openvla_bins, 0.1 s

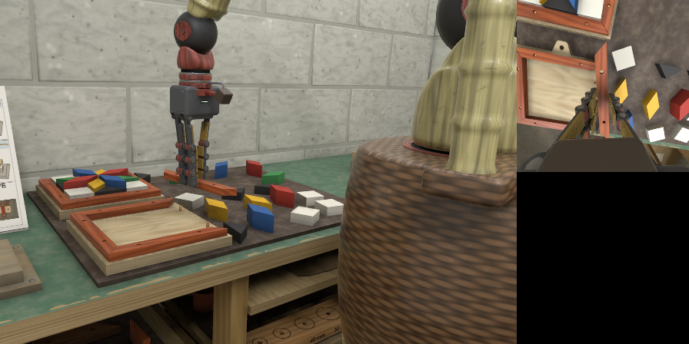R -130 6 890, -4 97 23, 63 -15 76, 21. Base. Camera 1186, 5 -97 -23

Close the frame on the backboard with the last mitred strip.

129 133 120 128 140 131 24 128 128 128
